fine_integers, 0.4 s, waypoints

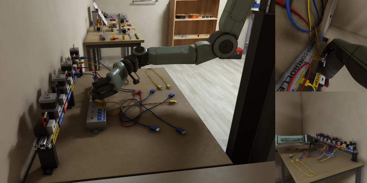R 709 -93 68, 91 -23 -36, 24 97 0, 6, tips 23 38 129, 24 74 130, 8 53 89, -13 49 79. Base. Camera 813 674 434, -32 -84 -43, -93 36 -1
70948,-9268,6775,2342,19240,-1666,644,2253,3793,12889,2370,7440,13037,831,5254,8903,-1344,4867,7932,0,0,0

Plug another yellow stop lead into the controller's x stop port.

71208,-9255,6696,2341,19247,-1651,578,2257,3866,12894,2364,7392,13034,829,5264,8929,-1337,4838,7909,-16,0,0
